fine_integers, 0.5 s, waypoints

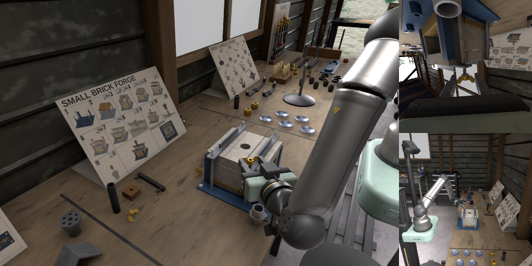R 402 337 161, 68 -72 -13, 72 69 0, 43. Base. Camera 246 837 556, 45 -72 -52, -85 -53 0
40171,33682,16068,6878,15973,-5979,4288,0,0,0

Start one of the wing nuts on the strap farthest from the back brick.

40166,33690,15170,6873,15973,-5977,3761,0,2,0
